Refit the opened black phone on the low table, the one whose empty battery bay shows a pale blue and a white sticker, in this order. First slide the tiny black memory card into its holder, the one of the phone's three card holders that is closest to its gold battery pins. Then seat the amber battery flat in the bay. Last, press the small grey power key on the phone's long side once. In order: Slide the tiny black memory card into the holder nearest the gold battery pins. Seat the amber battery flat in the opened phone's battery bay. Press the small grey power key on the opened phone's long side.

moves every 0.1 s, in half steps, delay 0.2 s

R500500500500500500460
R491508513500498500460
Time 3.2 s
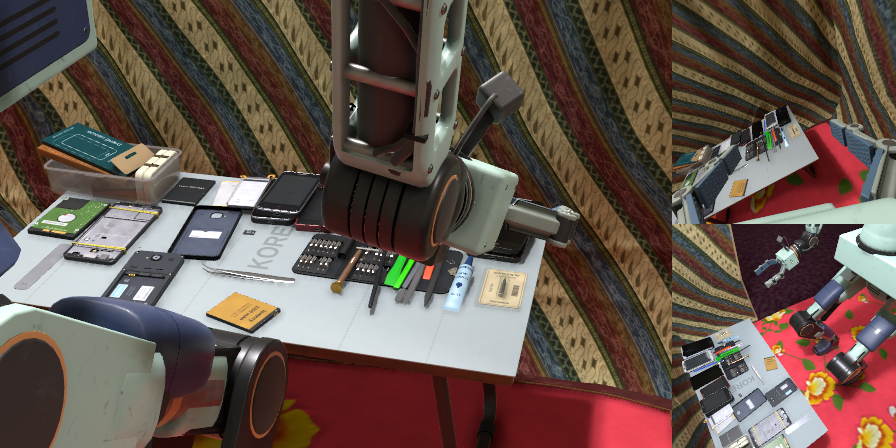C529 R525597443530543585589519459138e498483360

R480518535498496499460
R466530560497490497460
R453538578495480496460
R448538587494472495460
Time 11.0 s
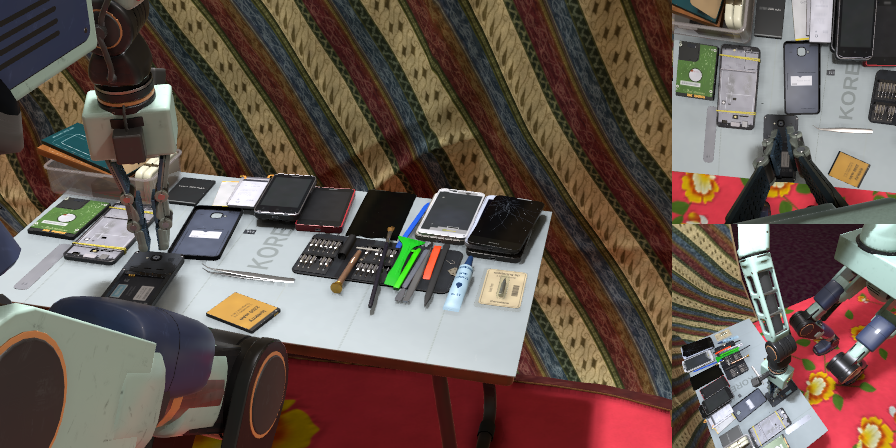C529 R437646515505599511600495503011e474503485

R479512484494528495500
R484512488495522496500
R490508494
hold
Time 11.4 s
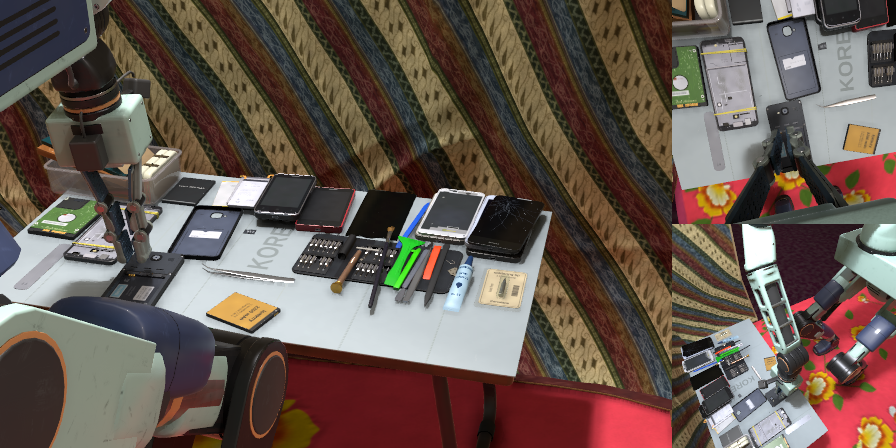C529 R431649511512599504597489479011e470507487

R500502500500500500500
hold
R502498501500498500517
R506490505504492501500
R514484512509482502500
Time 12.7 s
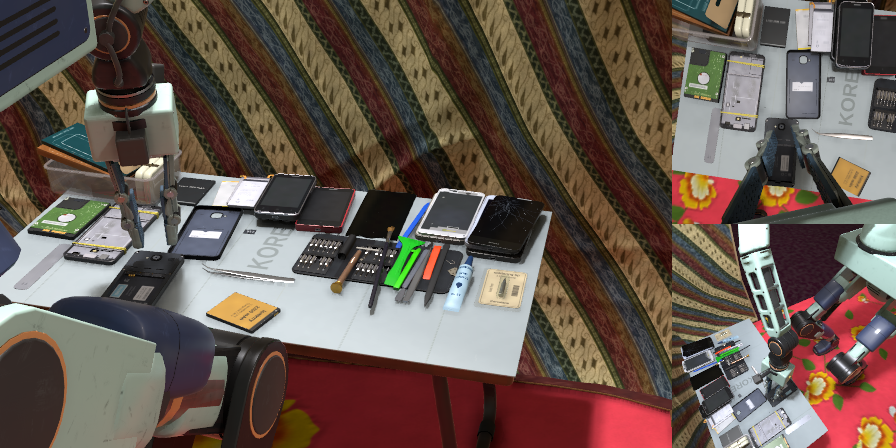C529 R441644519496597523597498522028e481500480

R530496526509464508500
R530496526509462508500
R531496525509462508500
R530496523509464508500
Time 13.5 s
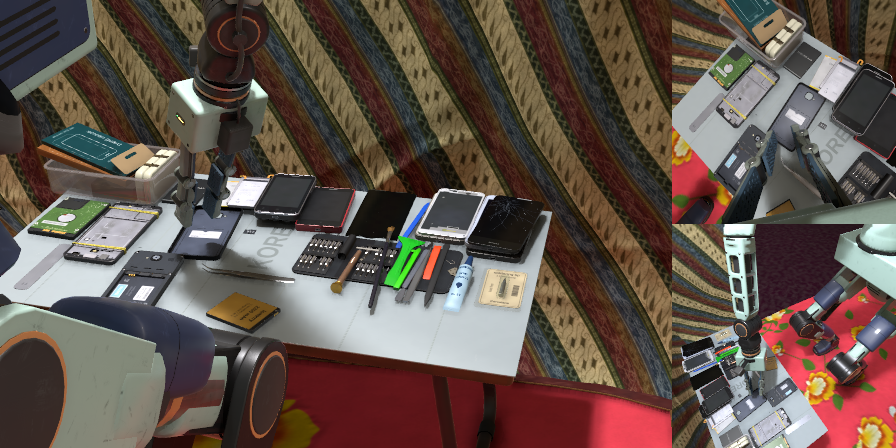C529 R454643529471592525570503571028e482497479

R530502526505462504500
R530504526506462502500
R531506525504464501500
R529506525504464501500
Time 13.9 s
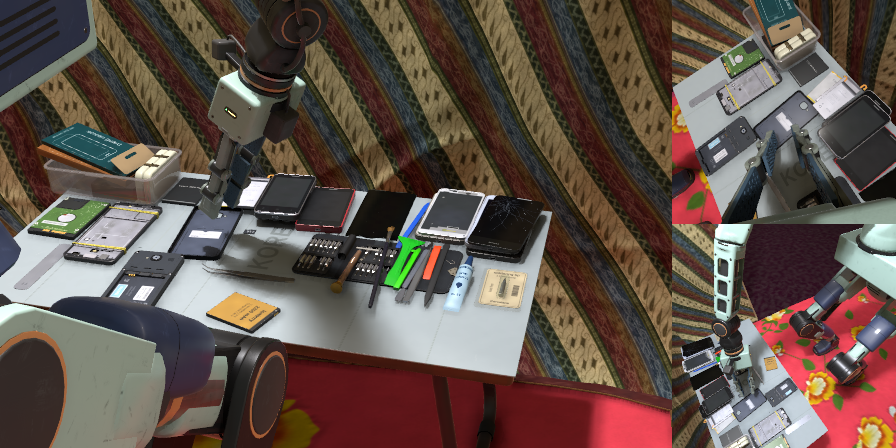C529 R461643535462591518547502588028e479502481

R523510520504470498500
R518514516504478498500
R511510509503488500500
hold
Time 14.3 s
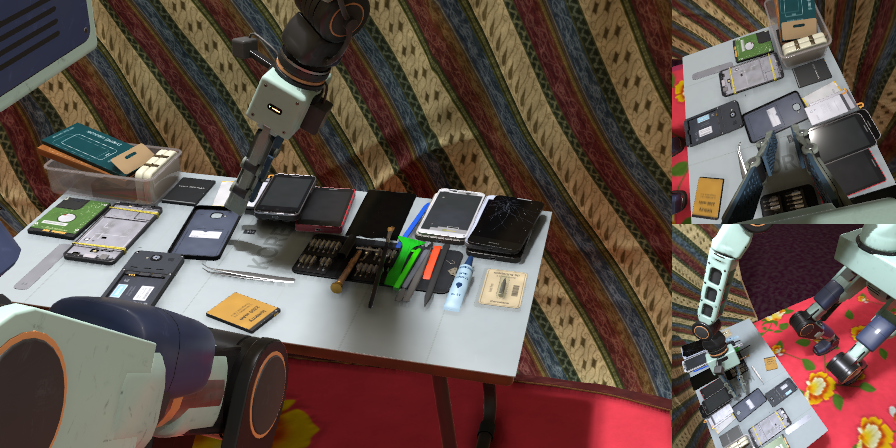C529 R466645539458590511527500596028e476511483

hold
hold
R497502497500498500487
R495504493498496499500
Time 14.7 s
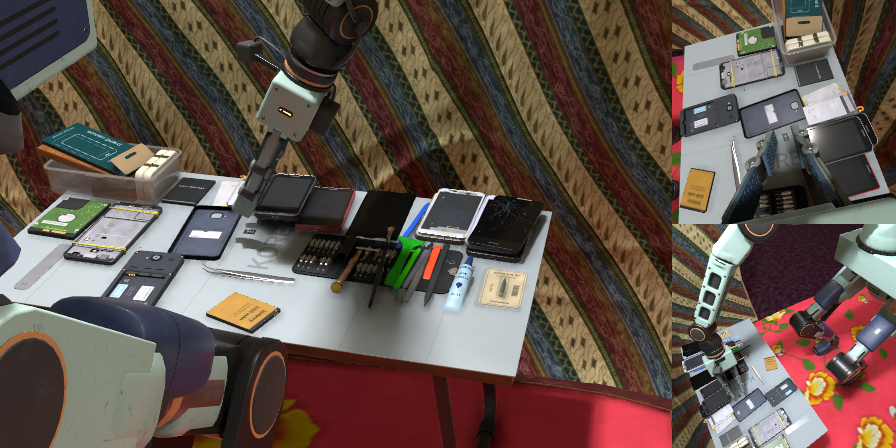C529 R467645539458590511524500597028e476512482

R497510492
R498516496
R500524497
R500528500
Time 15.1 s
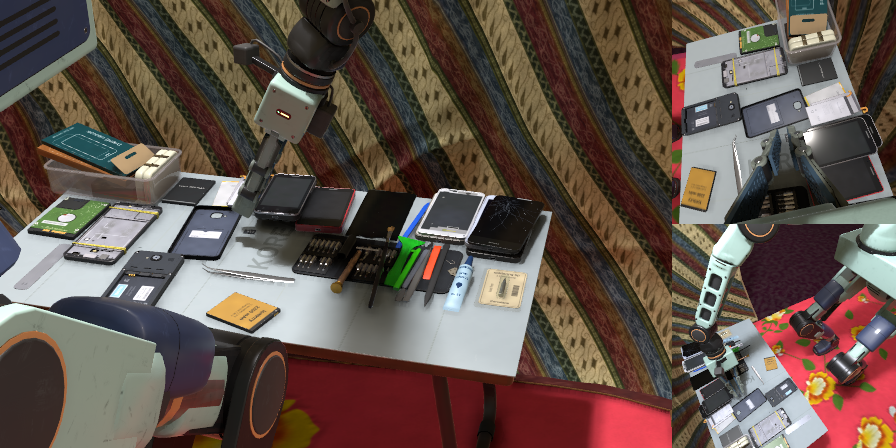C529 R466648538458590509522500598015e476514483

R500526503
R502516507
R503508505
R502506504
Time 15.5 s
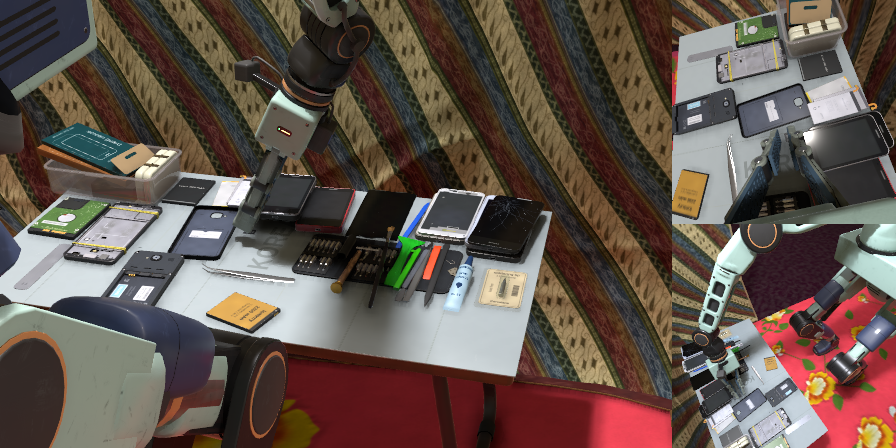C529 R466653539458590509522500598014e474520482

R500510500
R500514500
hold
R500510500501500498500
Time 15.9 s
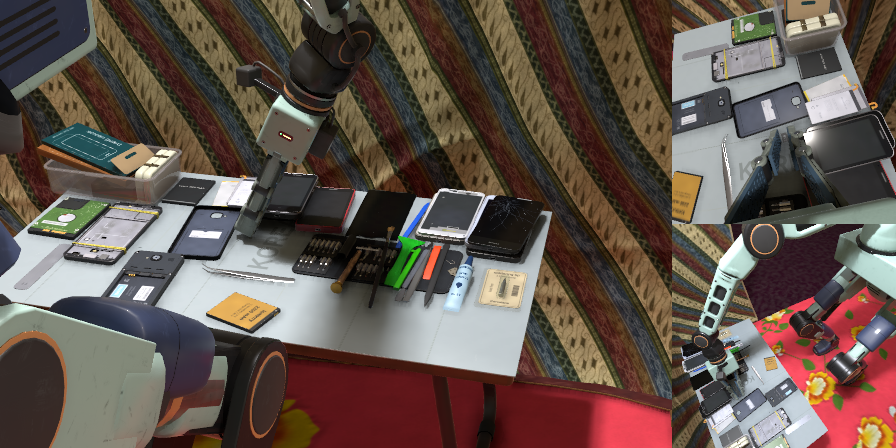C529 R466654539458590509522500598015e473522482

hold
hold
R500510500500500500494
hold
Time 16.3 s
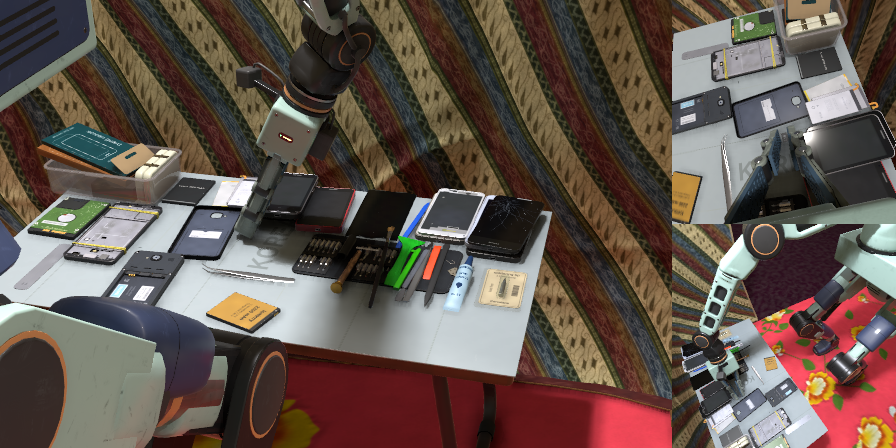C529 R466654539458590510522500598015e474522482

hold
hold
hold
hold
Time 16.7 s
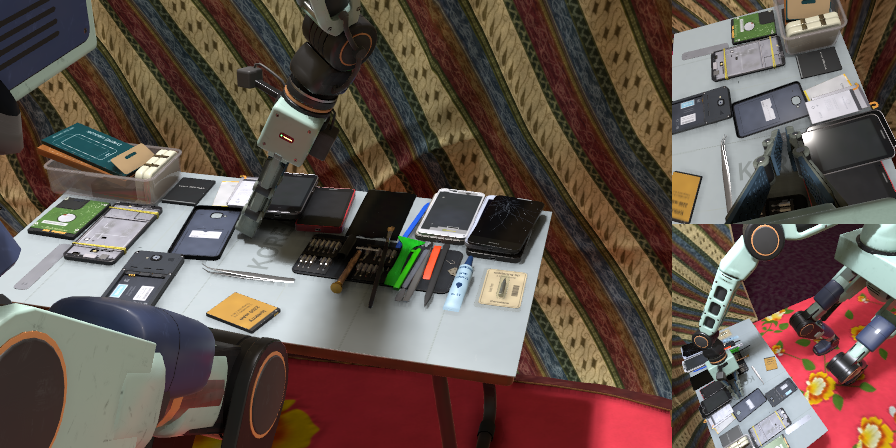C529 R466654539458590509522500598007e474523482

R500502500501500498507
R498496499
R498492499
R500492500
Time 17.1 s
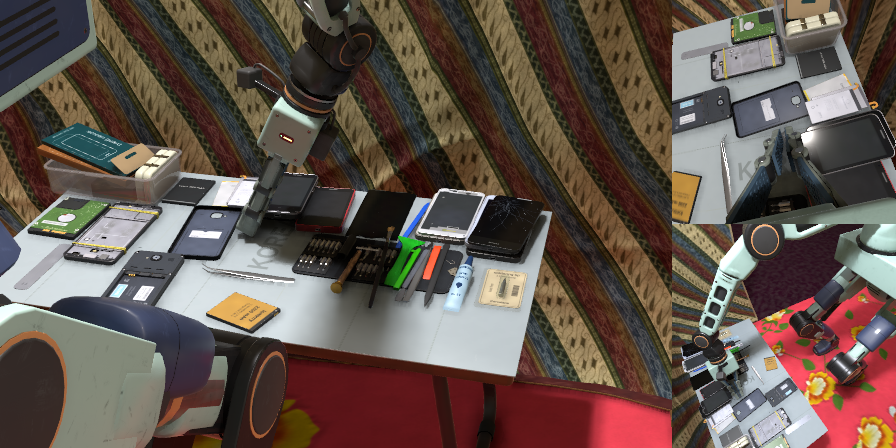C529 R466654539458590510522499598013e474521482

R500494500
R500498500
hold
hold
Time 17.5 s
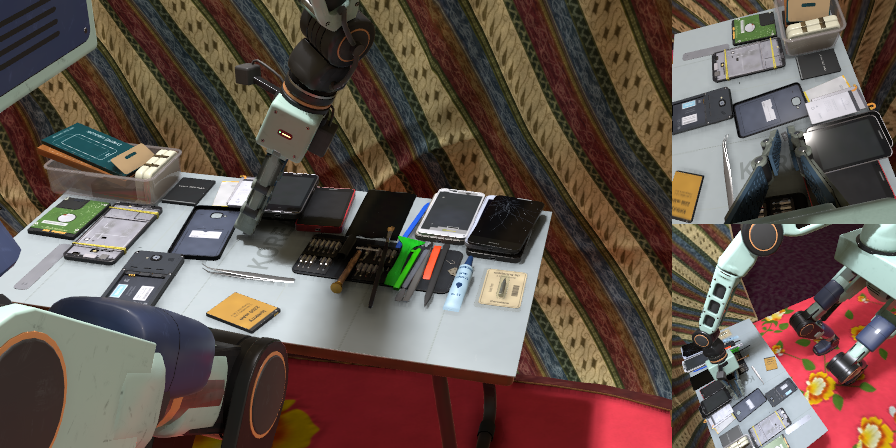C529 R466652539458590510522499598014e474520482

R499500502499486502500
R499500502499472502500
R497502503500466500500
R497502503500468500500
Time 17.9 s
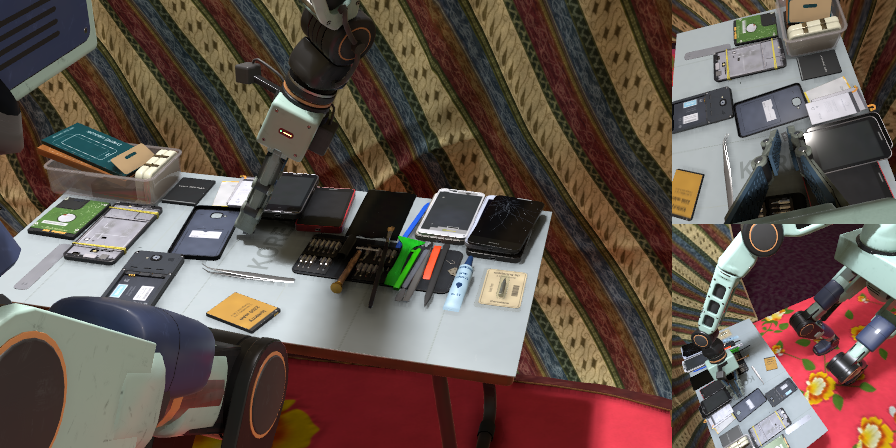C529 R466652539457590507515500599014e472523483

R499504502500480500500
R500508500
R500512500
R500512500
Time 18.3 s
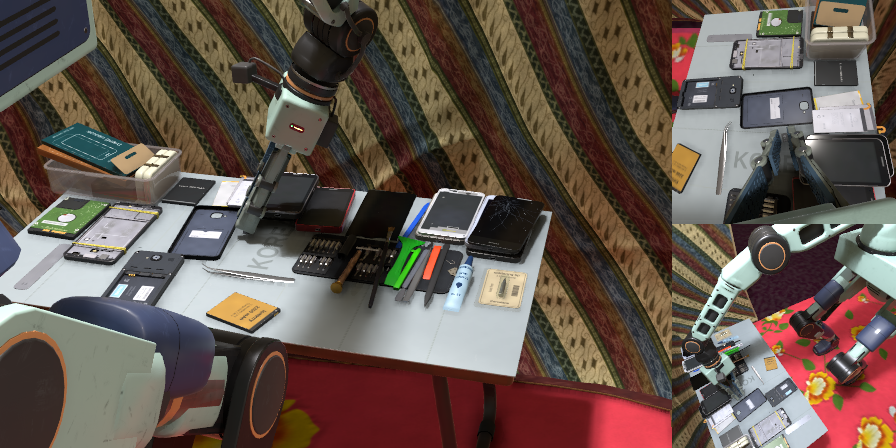C529 R466653540457590498496500600014e468531482

R500510500
hold
hold
R500510500501500498495
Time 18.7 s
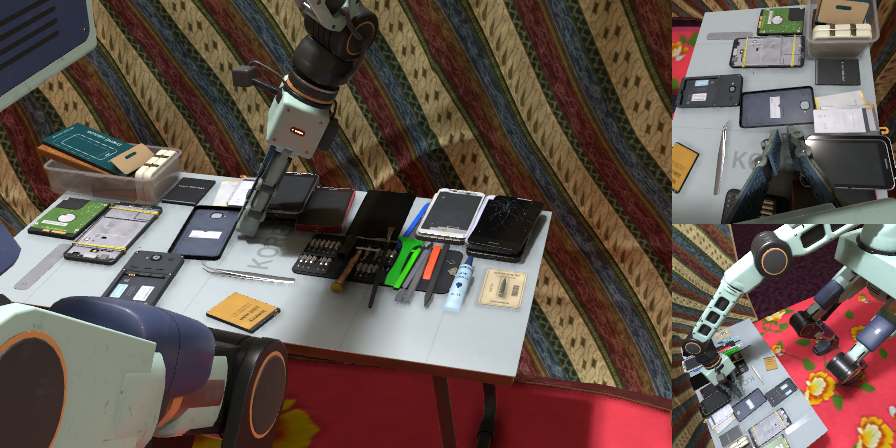C529 R466654539456590498496500600014e468533482

hold
hold
hold
hold
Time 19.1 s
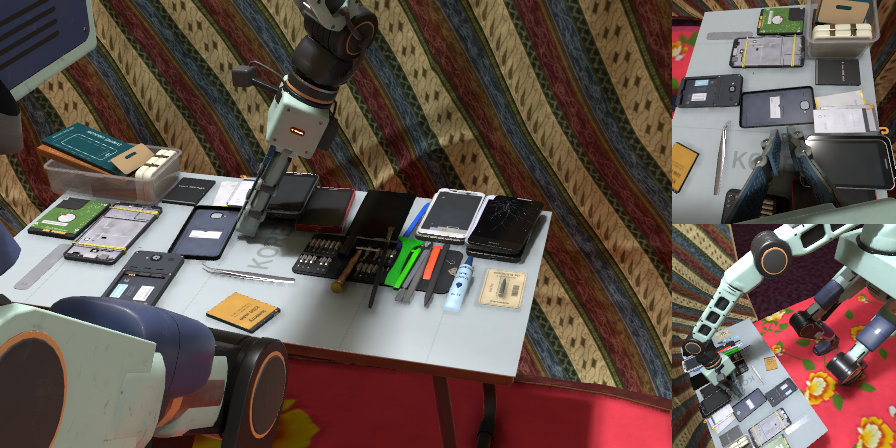C529 R466654539457590498496500600014e468532482

hold
hold
hold
hold
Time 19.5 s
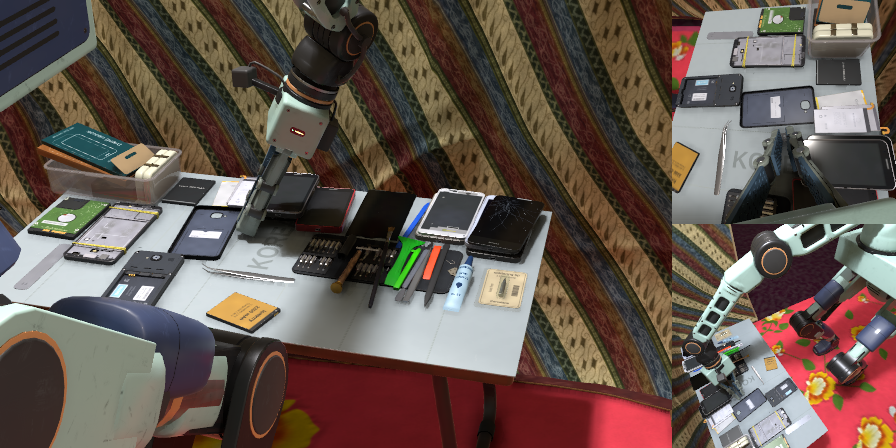C529 R466654539457590498496500600009e468532482

hold
R500504503
R499498502500502500500
R497490500500506500500
R492484493500512497500
R486478488497522495500
R479478482495532493500
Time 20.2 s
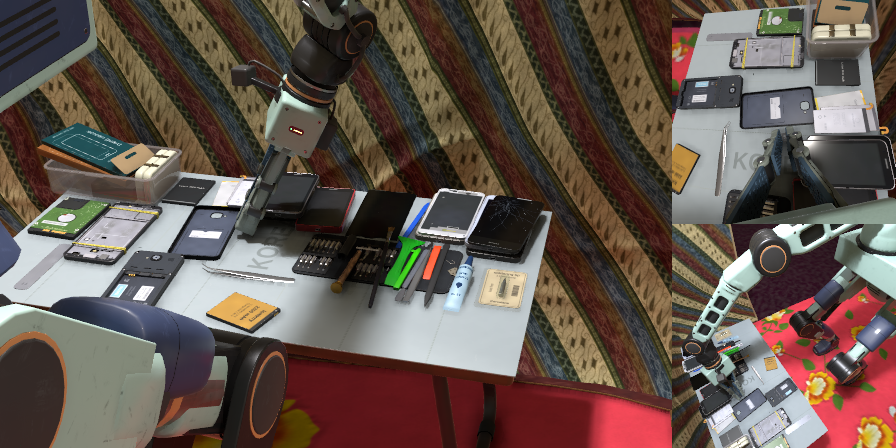C529 R465652539457590500501500600009e470526483

R477484477495536493500
R476488476494538492500
R474490478494538492500
R474490478494536492500
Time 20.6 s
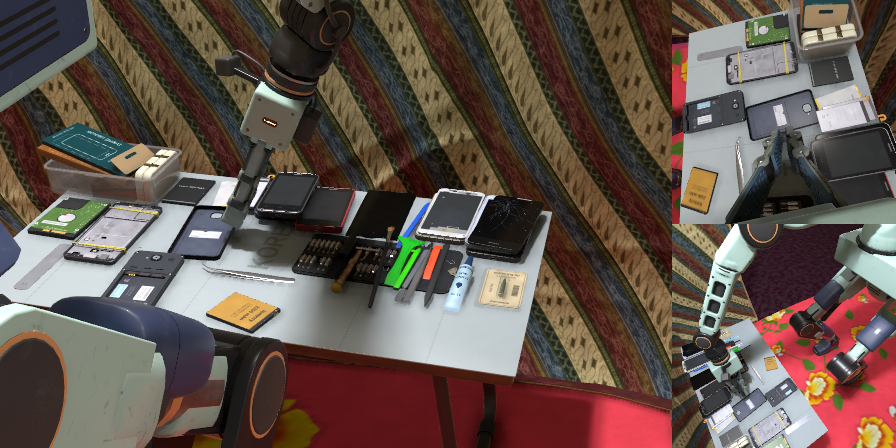C529 R461649535462592506523503597009e472508486

R474494478492536493500
R474494478492538493500
R476496479495536493500
R475496480495536493500
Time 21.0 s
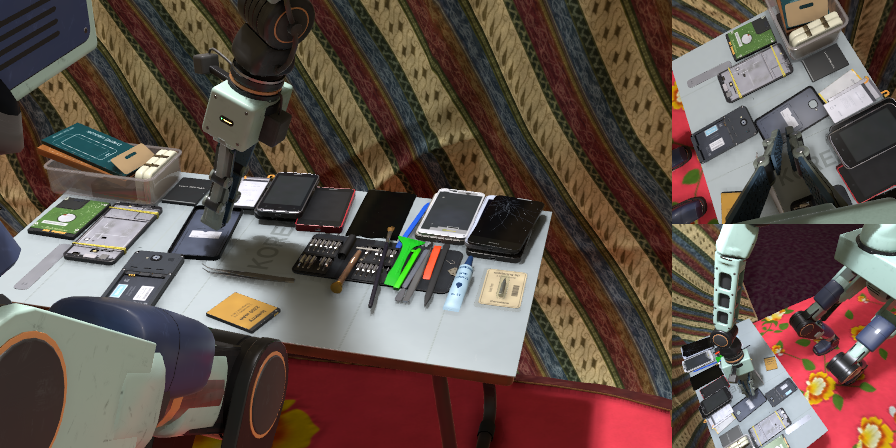C529 R455647530472595512553505585009e470499488

R473498479494538492500
R475496480494538492500
R474498478494536492500
R473498479494536492500
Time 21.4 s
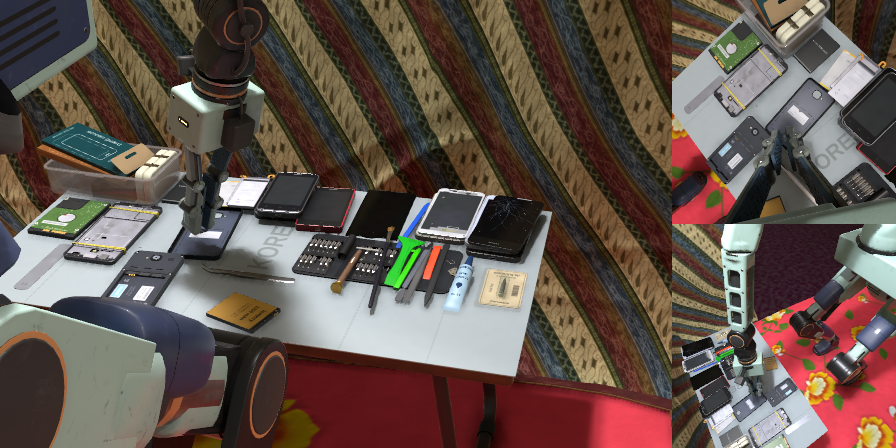C529 R450646526480597515572504569009e467494489

R475500480495536493500
R475500480495538493500
R475500480492538493500
R472500481492536493500
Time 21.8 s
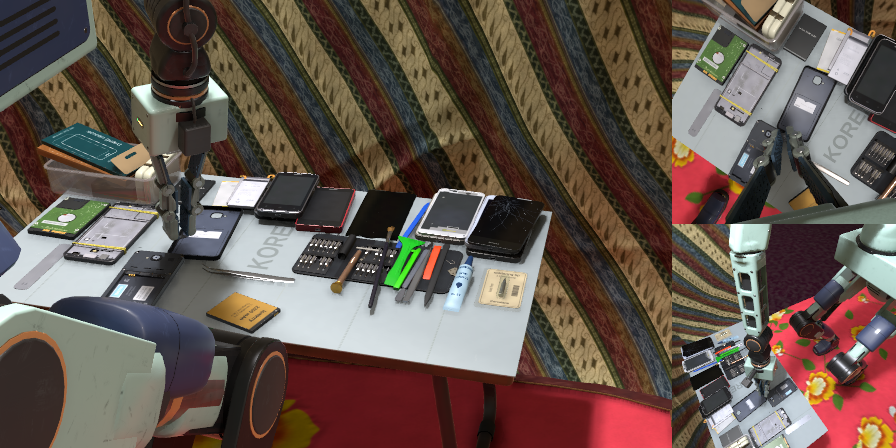C529 R444646521490598516589501546009e463492491

R473502479494536492500
R475502480494538492500e461498514
R473504482494538492500e454502516
R476504482494536492500e456504514
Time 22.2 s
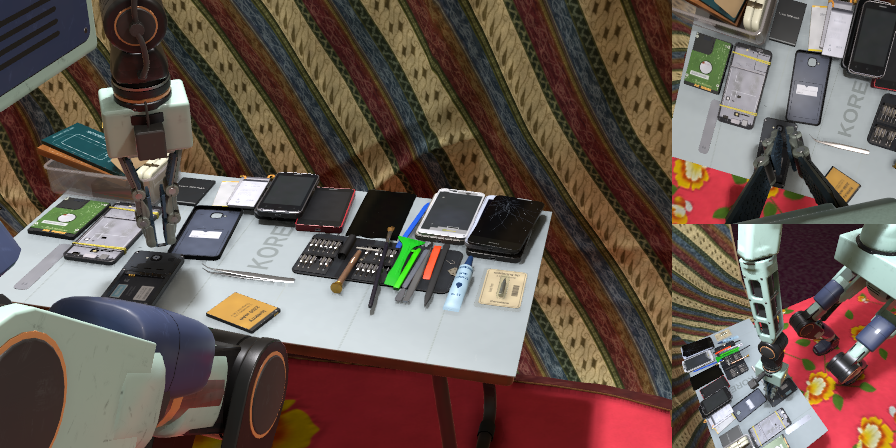C529 R439646517500599513598498519009e455491494

R475506480494536492500e457506513
R475508480495536493500e461512511
R479512484495530493500e472514508
R485512490497522495500e479516506
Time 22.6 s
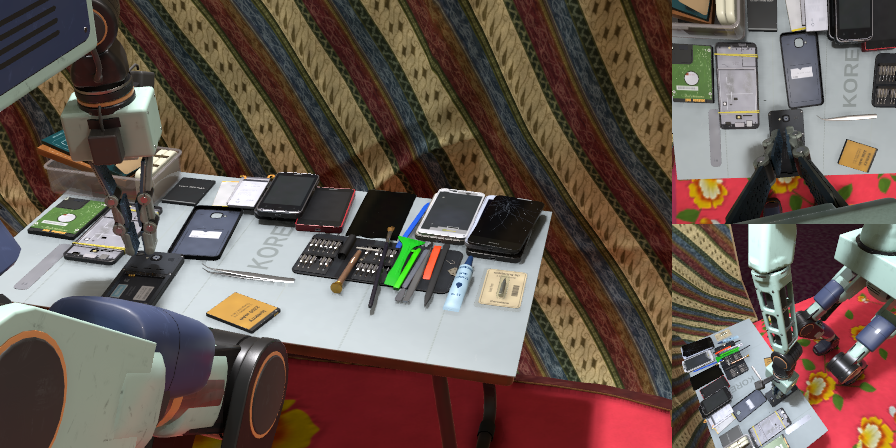C529 R433647513509599507599492492009e446493497

R491508495
R497502500500504500500
hold
R500500500
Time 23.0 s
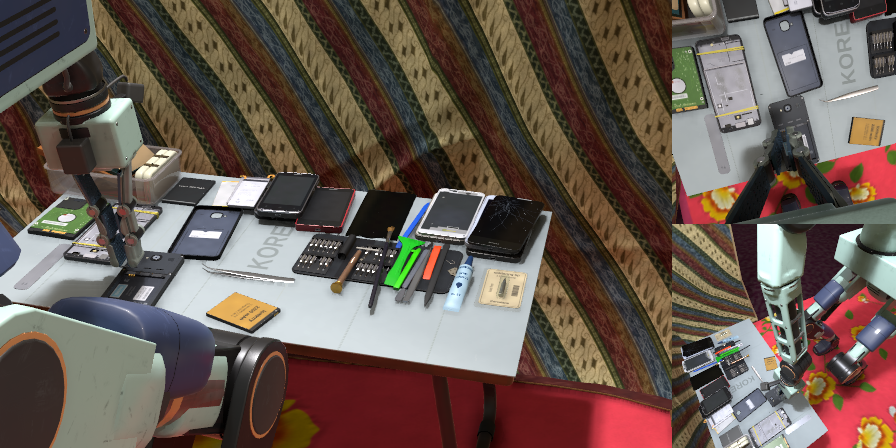C529 R431649511512599504597489478009e443495498

R500502500
R502508501
R502512501
R502512501
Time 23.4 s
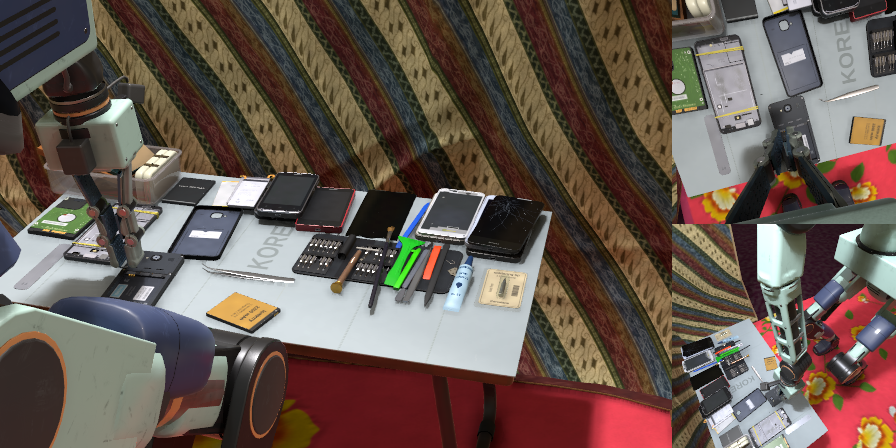C529 R431650512512599504597489478009e443495498

R500508503
R499504502
R497500500502500504500
R499500502502500507500
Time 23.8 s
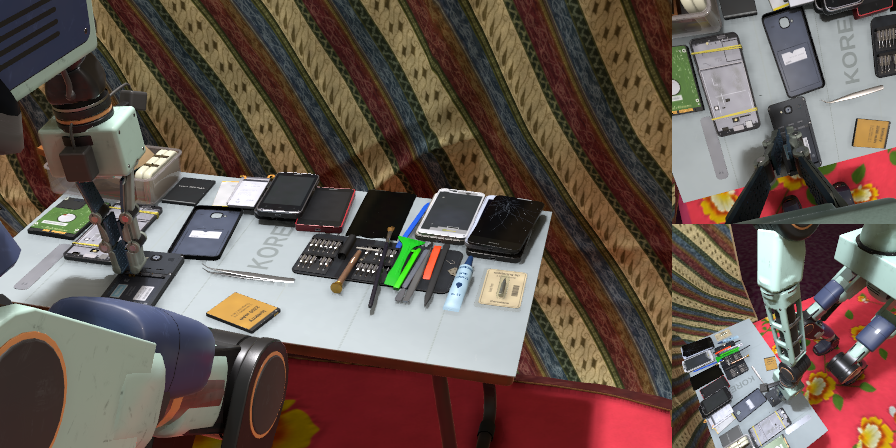C529 R431651512512599504597489478009e443497498

R502500501502500510500
R502500501502500513500
R503500500502500513500
R503502503
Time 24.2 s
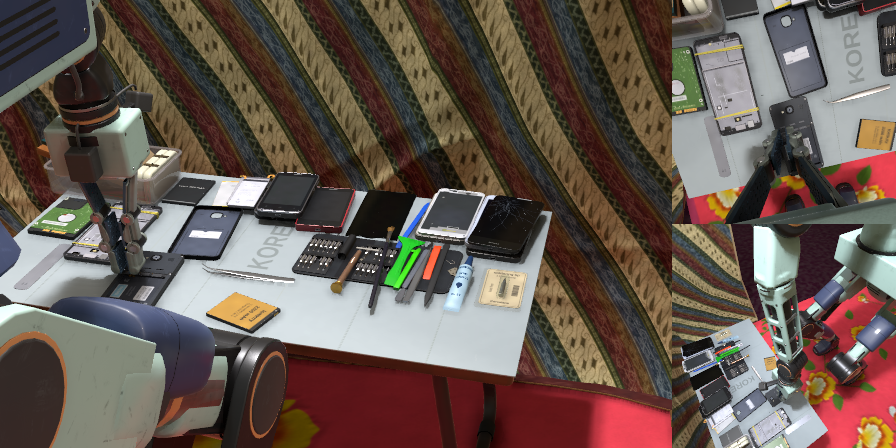C529 R431651512504600506597497478009e448497497

R503504503
hold
R500502503
R502502504
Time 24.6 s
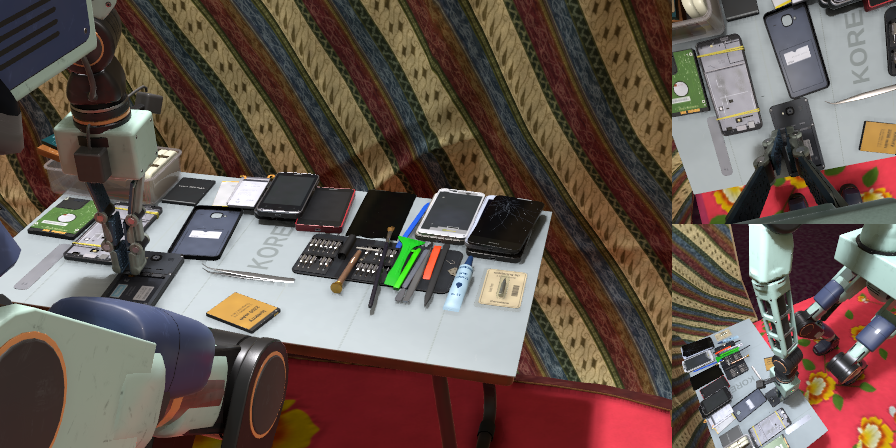C529 R431652512502600506598499478009e450497496

hold
hold
hold
R499500502500500500505
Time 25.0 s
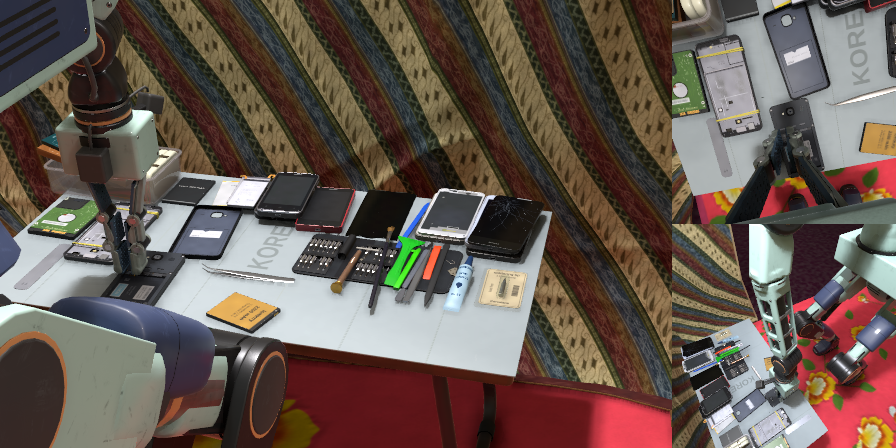C529 R431652513502600506598499478009e450497496

hold
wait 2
R501498498
R501494498
R506492502497500500500e493492502
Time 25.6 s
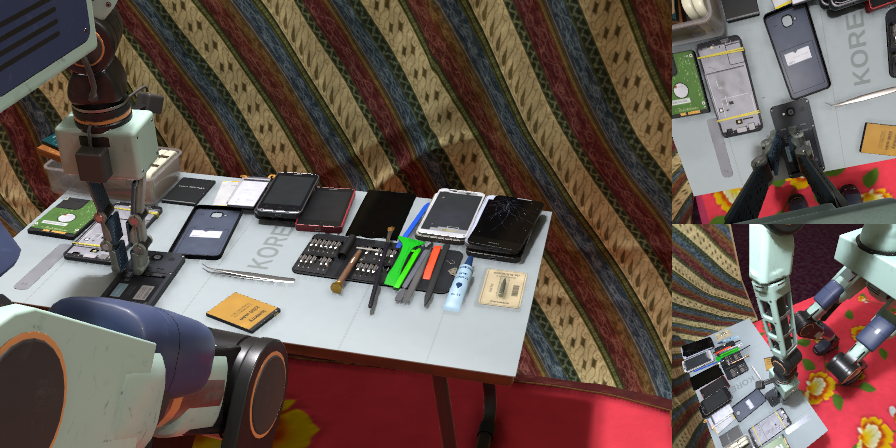C529 R431652513502600506598499478014e450497496

R508494512493500502500e479492506
R512496523492500501500
R512496523490492502500e535514491
R506496511492456503500
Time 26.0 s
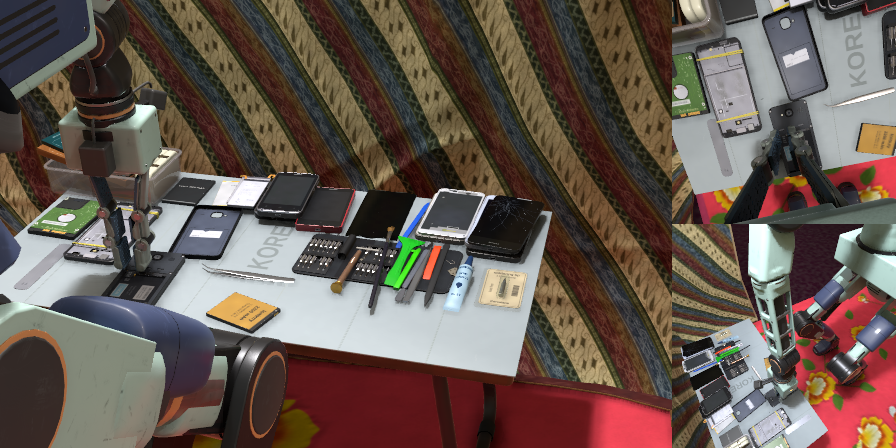C529 R433651515502600503598499478014e449496497

R500498503496418502500
R500500500499398502500
R500500500502394501500
R503500500502394501500
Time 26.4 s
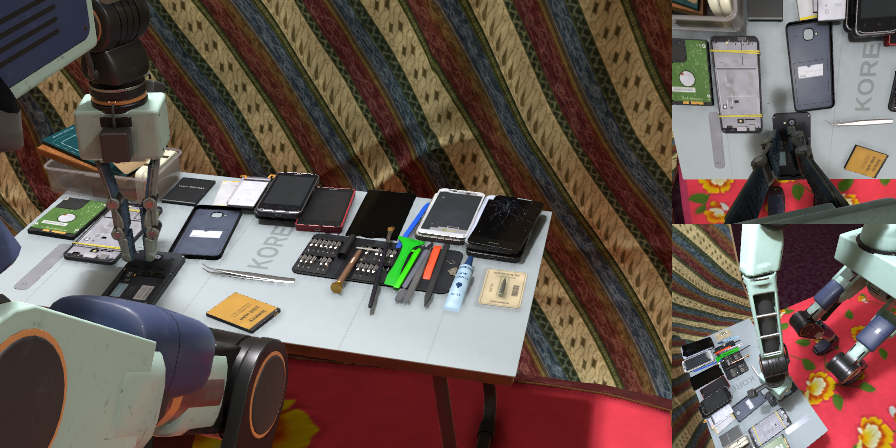C529 R434650517501600498598500518014e458499494

R498500499499396502500
R500500500499394502500
R500500500499400502500
R500500500500440500500
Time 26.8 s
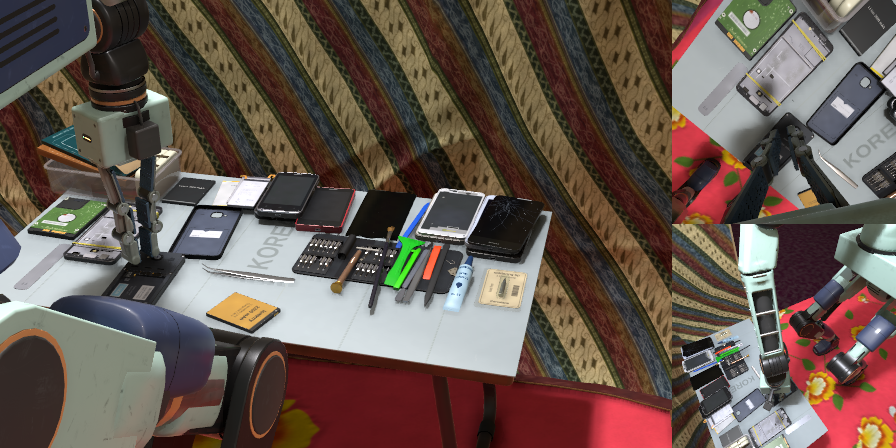C529 R434650517501600499547501588014e462501492

hold
hold
R502500501500500500500
hold
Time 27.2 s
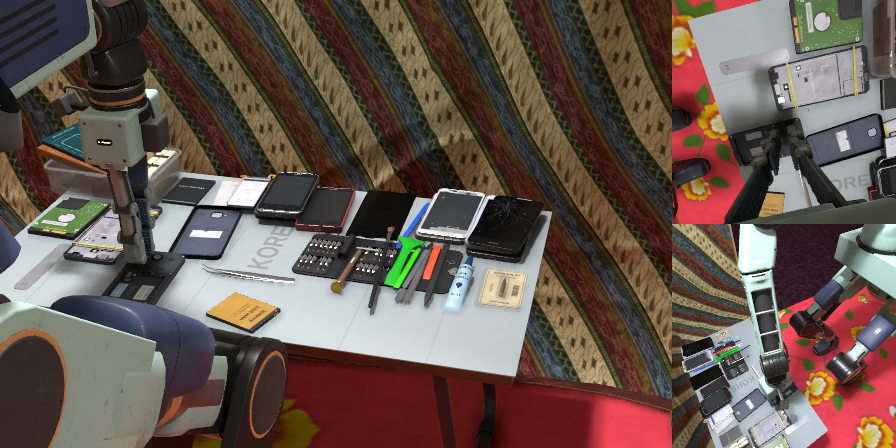C529 R434650517501600499522501598014e462501492

hold
R501504498502500501540
R503508500502500501540
R503510500502500501540
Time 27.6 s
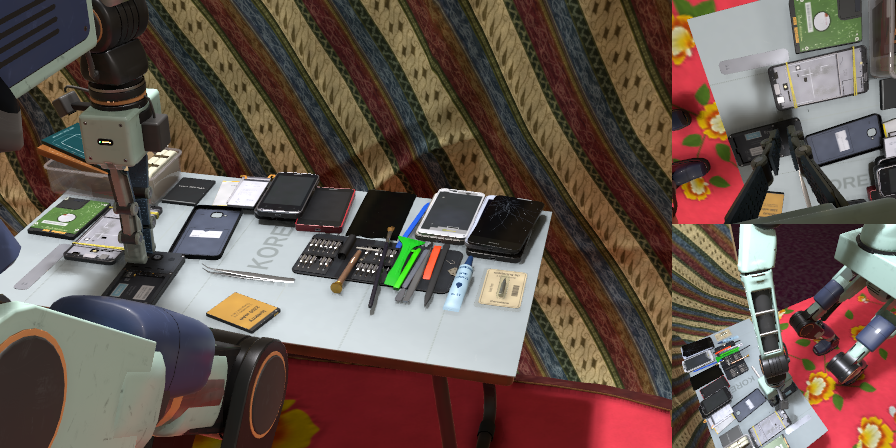C529 R434650517501600499522501598017e462501492

R500508500500500500540
R500510500500500500531
R500510500
R500508500
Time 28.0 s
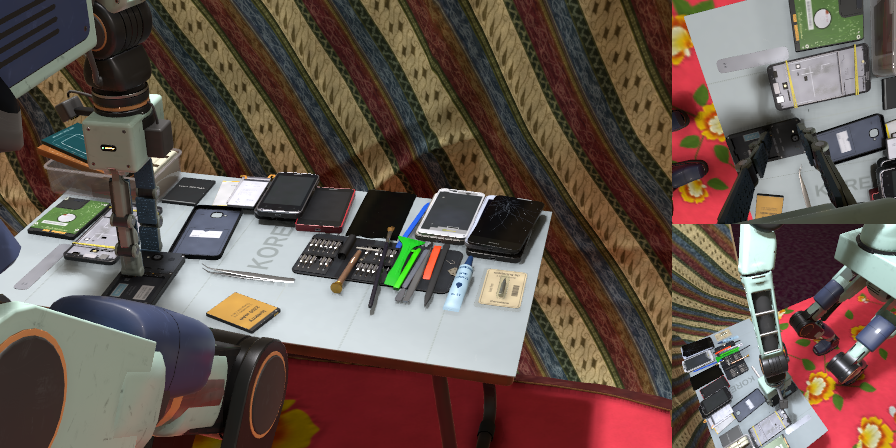C529 R434652517500600500522500598068e462503491

R500506500
hold
hold
hold
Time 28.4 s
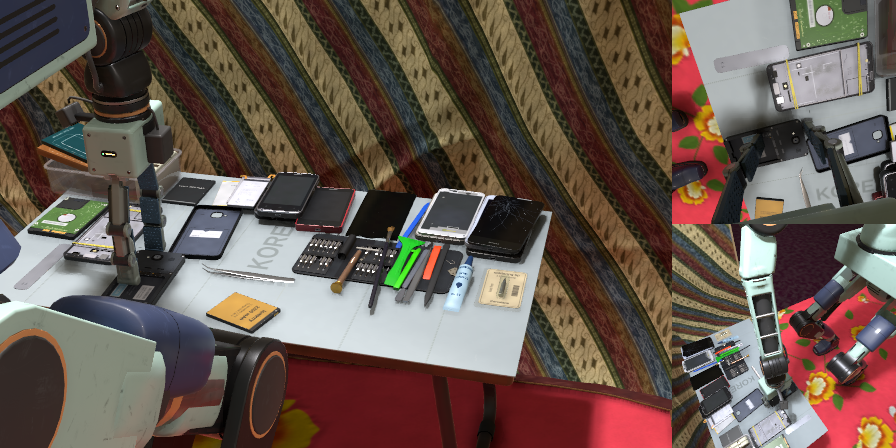C529 R434654517500600500522500598071e462505491

R500500500500500500481
hold
hold
hold
hold
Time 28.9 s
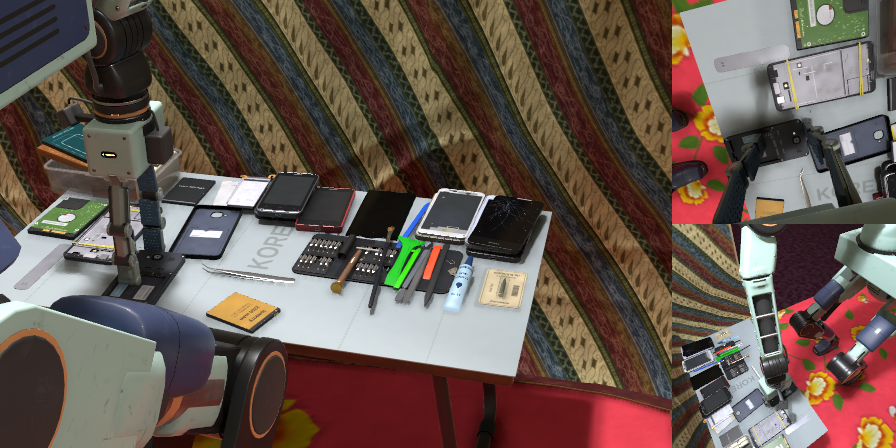C529 R434653517500600500522500598056e462504491

hold
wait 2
R500504500500500500513
hold
hold
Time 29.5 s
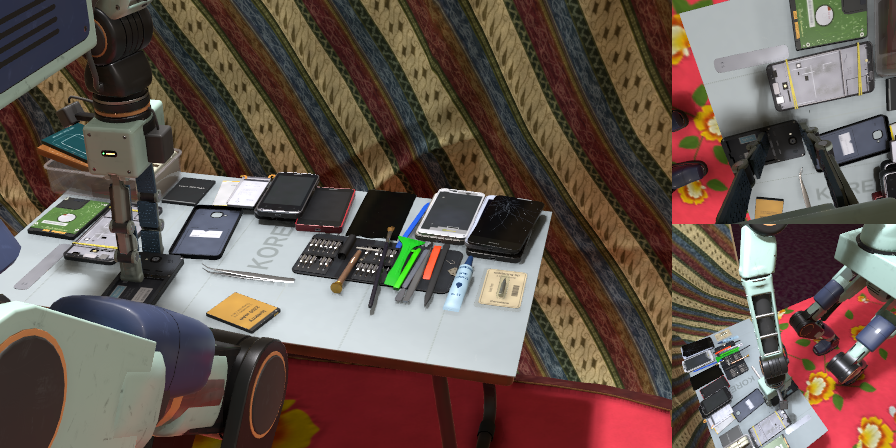C529 R434653517500600499522501598056e462504491

hold
R500492500
R500478500
R500474500500476500500
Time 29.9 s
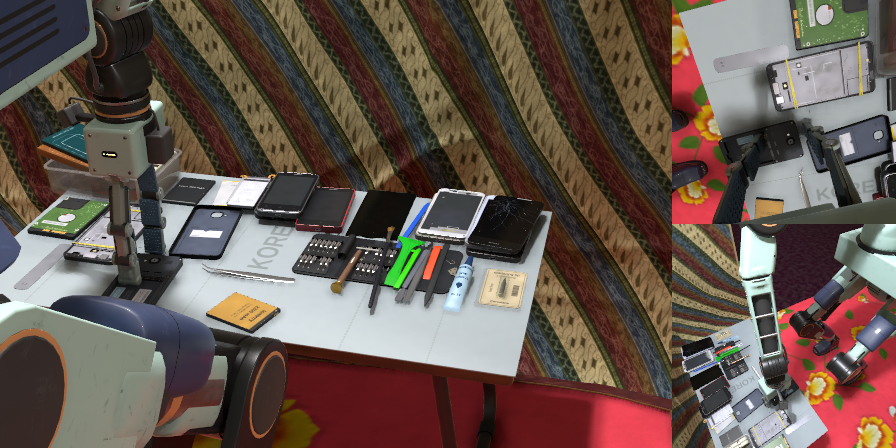C529 R434653517500600499522501598066e463504491

R500486500500432500500
R500498500500402500500
R500500500500394500500
R500500500500392500500
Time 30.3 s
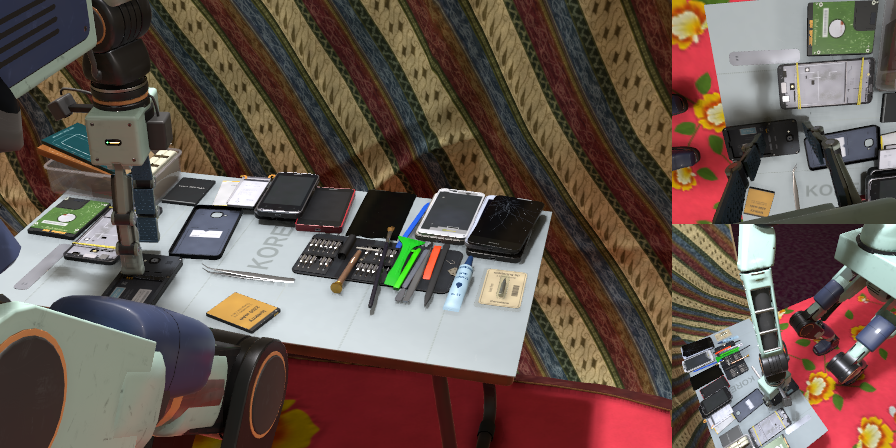C529 R434650517500600500489500599066e464501491

R500500500500390500500
R500500500499390502500
R500500500499392502500
R505496497501412498500
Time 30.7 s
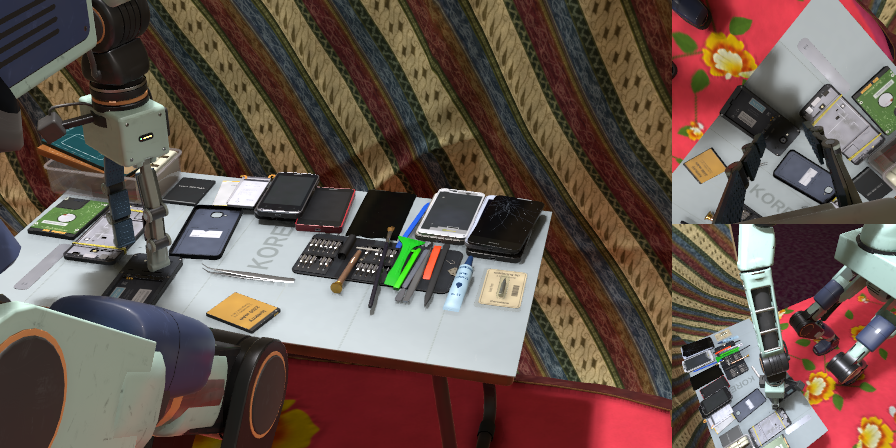C529 R434650517500600500414501552066e465502490

R513486488505446497500
R523482480507468495500
R532484472507472495500
R539488468505468497500
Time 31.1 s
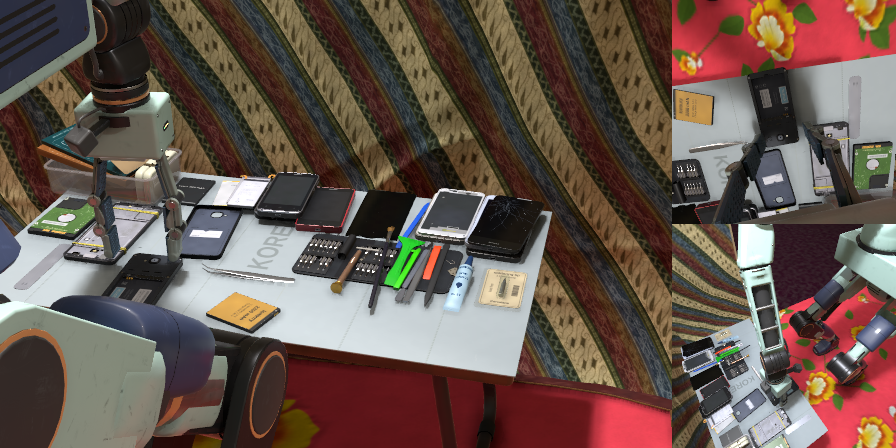C529 R436648515502600502400501509067e465498490

R540492466504466498500
R542494465501464496500
R540496466498464496500
R539496468494464498500e498482499
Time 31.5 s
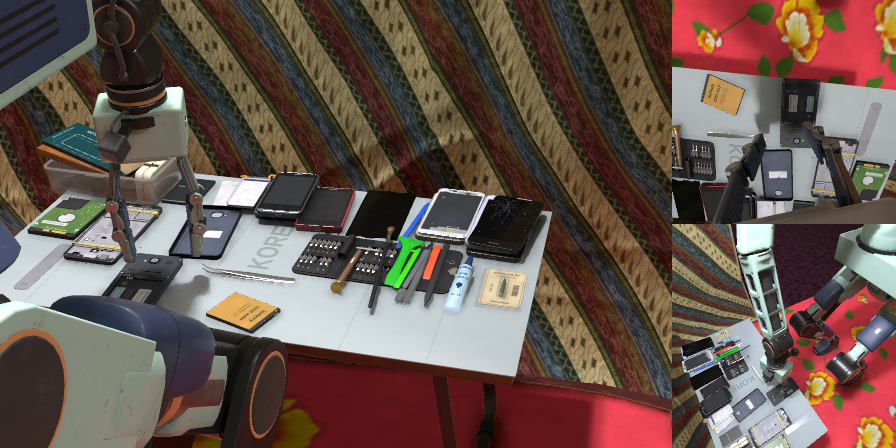C529 R444645508503600507401504484067e469493488

R540498469490466496500e483480507
R538498469488468495500e460478518
R535500472487468494500e434480530
R533502471485468493500e392488544
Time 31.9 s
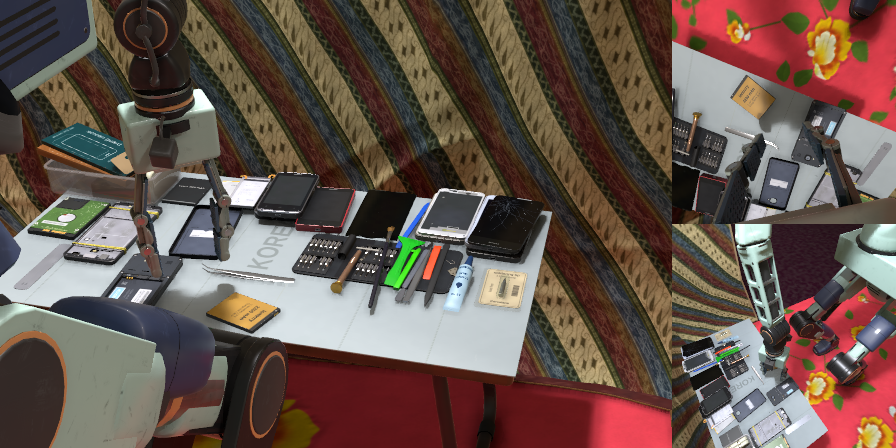C529 R453644501504600503409505458067e466489489

R534502474484468491500
R531502477484470488500
R530504481482470487500
R530506478481472486500
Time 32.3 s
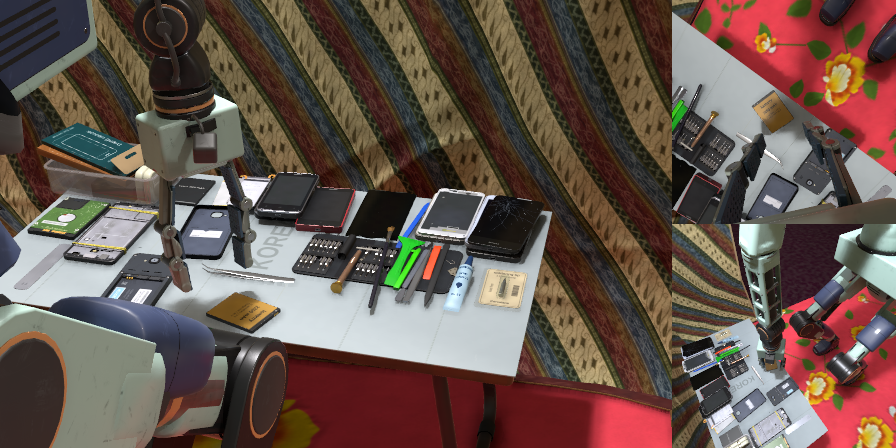C529 R460645495509599494422503437067e439489498

R527508478480474483500
R523512480483476483500
R517518486488480487500
R512518489492488491500
